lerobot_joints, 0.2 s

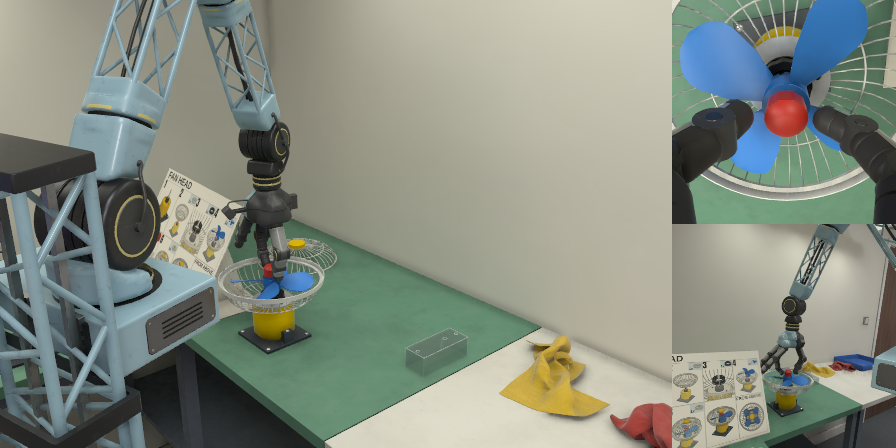R joints -11 28 -1 130 1 22 -52, 541 79 177, 0 0 -100, 49 87 0, 44, tips 0 -35 176, 30 125 157, 0 32 178, -30 125 157. Torso joints 605. Base. Camera -569 -858 807, 77 53 -35, 56 -83 -2
{"j1.pos": -10.8, "j2.pos": 28.3, "j3.pos": -1.5, "j4.pos": 129.6, "j5.pos": 1.3, "j6.pos": 22.3, "j7.pos": -52.4, "grip.pos": 29, "thumb_x.pos": 0.0, "thumb_y.pos": -35.1, "thumb_z.pos": 176.1, "index_x.pos": 30.3, "index_y.pos": 125.0, "index_z.pos": 156.6, "middle_x.pos": 0.0, "middle_y.pos": 32.1, "middle_z.pos": 177.7, "ring_x.pos": -30.3, "ring_y.pos": 124.9, "ring_z.pos": 156.7, "t1.pos": 604.9, "forward.pos": 0.0, "left.pos": 0.0, "turn_left.pos": 0.0}

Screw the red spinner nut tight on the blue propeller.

{"j1.pos": -5.4, "j2.pos": 28.3, "j3.pos": 4.5, "j4.pos": 129.8, "j5.pos": -6.3, "j6.pos": 22.1, "j7.pos": -71.4, "grip.pos": 29, "thumb_x.pos": 0.0, "thumb_y.pos": -34.9, "thumb_z.pos": 176.2, "index_x.pos": 30.3, "index_y.pos": 124.4, "index_z.pos": 156.8, "middle_x.pos": 0.0, "middle_y.pos": 32.2, "middle_z.pos": 177.6, "ring_x.pos": -30.3, "ring_y.pos": 124.3, "ring_z.pos": 157.0, "t1.pos": 605.4, "forward.pos": 0.1, "left.pos": 0.0, "turn_left.pos": 0.0}
